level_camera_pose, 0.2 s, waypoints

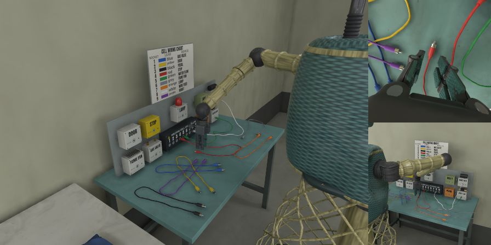R 81 711 1284, -4 100 2, 40 0 91, 33. Base. Camera 775, -1 40 92, 100 3 0
R520678571496600502540500591033 B500500500

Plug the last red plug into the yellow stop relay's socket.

R520682571
